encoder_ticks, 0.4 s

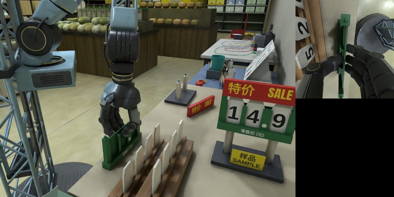R joints 12 38 -51 132 49 39 121, 311 -371 86, -6 7 -100, -74 67 9, 0, tips 0 -14 175, 30 9 178, 0 9 177, -30 8 178. Torso joints 506. Camera 228 -975 466, 25 88 -40, 96 -28 0
2187,2484,1465,3546,2602,2490,3430,0,0,-14,175,30,9,178,0,9,177,-30,8,178,506

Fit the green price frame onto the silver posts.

2183,2480,1459,3546,2595,2493,3430,0,0,14,160,30,-5,171,0,-4,171,-30,-6,171,506
